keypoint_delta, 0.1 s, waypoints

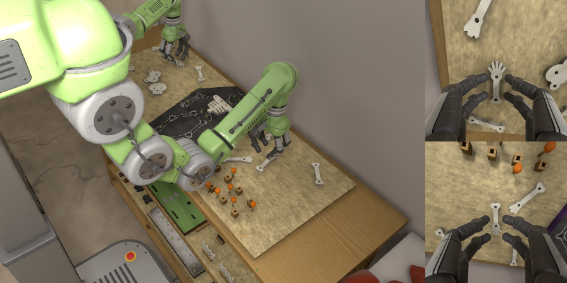R 175 809 752, 0 100 0, -77 0 64, 21, tips 18 -18 147, 18 19 146, -18 19 147, -18 -18 146. L -132 857 1285, 1 100 0, -75 0 -66, 28, tips 18 22 147, 18 -22 147, -18 -22 146, -18 22 146. Base. Camera 893, 1 72 69, 100 -2 0

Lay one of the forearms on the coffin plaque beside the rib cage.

R500500501504500496497500501t500499499i500500500m500500499r500500500 L500510499508500509492500495t500494500i500505500m500504500r500496500 B501500500
